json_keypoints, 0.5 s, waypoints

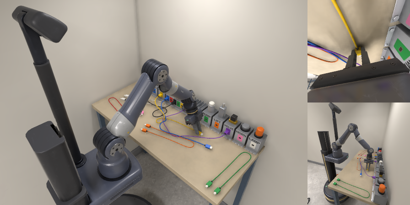R 574 -98 17, 4 -42 -90, 100 10 -1, 17. Base. Camera -222 -645 939, 52 61 -60, 75 -66 -3
{"arm": {"points": [570.0, -47.0, 125.7, 556.0, -99.8, 17.3, 592.6, -96.2, 17.1]}, "base": [0.0, 0.0, 0.000]}

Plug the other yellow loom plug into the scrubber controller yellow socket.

{"arm": {"points": [575.5, -103.2, 218.4, 565.2, -104.7, 98.4, 585.1, -102.7, 98.3]}, "base": [0.2, 0.1, 0.000]}
